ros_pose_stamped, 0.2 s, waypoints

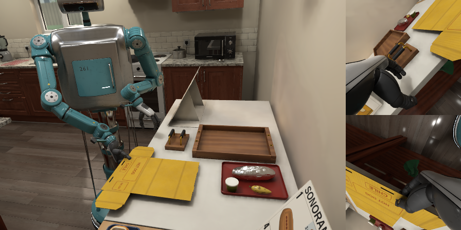R 423 138 18, 70 71 8, 6 6 -100, 0, tips 16 38 124, 23 49 125, 6 50 125. L 210 250 66, 0 0 -100, -49 -87 0, 60, tips 15 -9 124, 21 -84 125, 5 -84 125. Base. Camera 1410 244 670, -90 11 -41, 15 99 -7
right_pose: {position: {x: 0.4228, y: 0.1382, z: 0.0178}, orientation: {x: -0.626, y: 0.258, z: -0.282, w: 0.680}}
right_gripper: {position: 0.0000}
right_thumb: {thumb_x: 0.0163, thumb_y: 0.0384, thumb_z: 0.1239}
right_index: {index_x: 0.0225, index_y: 0.0488, index_z: 0.1252}
right_middle: {middle_x: 0.0057, middle_y: 0.0499, middle_z: 0.1252}
left_pose: {position: {x: 0.2096, y: 0.2500, z: 0.0663}, orientation: {x: 0.968, y: -0.252, z: -0.001, w: 0.001}}
left_gripper: {position: 0.0596}
left_thumb: {thumb_x: 0.0150, thumb_y: -0.0092, thumb_z: 0.1240}
left_index: {index_x: 0.0210, index_y: -0.0839, index_z: 0.1253}
left_middle: {middle_x: 0.0045, middle_y: -0.0839, middle_z: 0.1250}
base: {forward: 0.0000, left: 0.0000, turn_left: 0.000}

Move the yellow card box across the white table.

right_pose: {position: {x: 0.4229, y: 0.1380, z: -0.0034}, orientation: {x: -0.646, y: 0.266, z: -0.273, w: 0.661}}
right_thumb: {thumb_x: 0.0161, thumb_y: 0.0372, thumb_z: 0.1241}
right_index: {index_x: 0.0225, index_y: 0.0496, index_z: 0.1257}
right_middle: {middle_x: 0.0059, middle_y: 0.0511, middle_z: 0.1253}
left_pose: {position: {x: 0.3476, y: 0.2445, z: 0.1005}, orientation: {x: 0.926, y: -0.377, z: 0.000, w: 0.003}}
left_gripper: {position: 0.0598}
left_thumb: {thumb_x: 0.0148, thumb_y: -0.0090, thumb_z: 0.1240}
left_index: {index_x: 0.0210, index_y: -0.0832, index_z: 0.1253}
left_middle: {middle_x: 0.0046, middle_y: -0.0840, middle_z: 0.1249}
base: {forward: -0.0001, left: 0.0000, turn_left: 0.001}
